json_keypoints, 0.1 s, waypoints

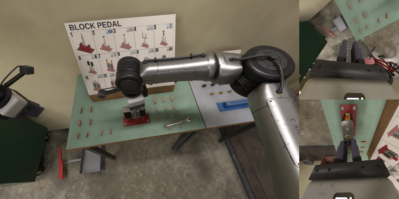R 472 11 150, 0 0 -100, 99 17 0, 15. L 470 345 203, 13 -11 -98, -65 -76 0, 15. Base. Head -8 60. Camera 226 -10 605, 49 -7 -87, -14 -99 0
{"right": {"points": [471.9, 10.6, 270.2, 454.2, 7.5, 150.3, 489.0, 13.6, 150.2]}, "left": {"points": [454.4, 359.0, 321.0, 458.8, 331.9, 202.9, 481.5, 358.8, 202.8]}, "base": [0.0, 0.0, 0.000], "head": [-0.144, 1.049]}

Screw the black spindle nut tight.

{"right": {"points": [476.2, 13.1, 270.2, 462.5, 1.5, 150.3, 489.5, 24.4, 150.2]}, "left": {"points": [454.1, 358.6, 321.5, 458.7, 331.9, 203.3, 481.5, 358.6, 203.4]}, "base": [0.1, -0.1, 0.001]}
